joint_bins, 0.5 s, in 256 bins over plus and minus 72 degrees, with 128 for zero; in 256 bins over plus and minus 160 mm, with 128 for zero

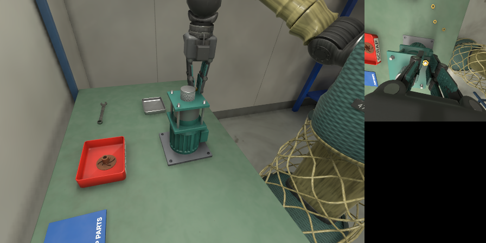R joints 142 55 42 123 -68 -75 -21, 599 -290 985, 0 0 -100, -95 30 0, 16. Torso joints 549. Camera 869 151 1234, -37 -70 -61, -90 43 5

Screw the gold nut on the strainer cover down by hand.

120 132 138 128 125 122 29 37 128
